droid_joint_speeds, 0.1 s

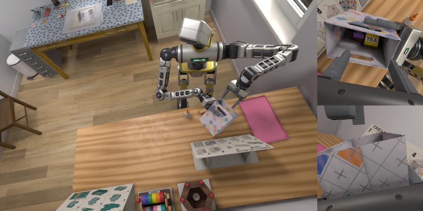R joints 44 14 -67 116 -20 -46 20, 461 125 160, 75 66 6, 47 -60 65, 80. L joints 129 60 -104 118 -67 69 6, 413 160 225, 31 -39 -87, -79 -62 0, 74. Torso joints 336. Base. Camera 894 -71 1178, -42 -17 -89, -7 98 -16

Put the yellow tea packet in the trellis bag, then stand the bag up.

[-0.33, -0.57, 0.27, -0.17, -0.06, -0.04, 0.49, 0.29, 0.18, 0.41, 0.20, -0.18, 0.22, 0.46, -0.36, 0.10, 0.000, 0.000, 0.000, 0.00]
